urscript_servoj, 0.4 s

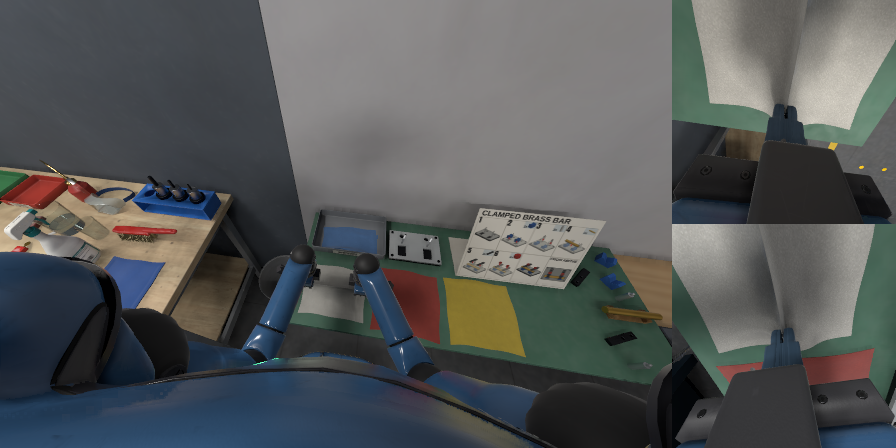R joints -29 2 93 0 -94 -60, 404 -36 885, 1 0 -100, 100 -1 1, 2. L joints -10 -4 99 0 -95 -81, 406 160 884, 0 0 -100, -100 1 0, 2. Torso joints 815. Base. Head 9 54. Camera 102 11 1731, 58 9 -81, 15 -99 0
servoj([-0.5056, 0.0355, 1.6205, 0.0001, -1.6491, -1.0556]) # right
rq_move(249) # right
servoj([-0.1696, -0.0726, 1.7365, 0.0001, -1.6616, -1.4141]) # left
rq_move(249) # left
set_torso([0.815])
set_base([0.000, 0.000, 0.0000])
set_head([0.1497, 0.9500])

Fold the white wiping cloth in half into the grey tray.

servoj([-0.5075, 0.0386, 1.7324, -0.0010, -1.7666, -1.0534]) # right
rq_move(252) # right
servoj([-0.1709, -0.0686, 1.8500, -0.0010, -1.7811, -1.4128]) # left
rq_move(255) # left
set_base([0.000, 0.000, 0.0001])
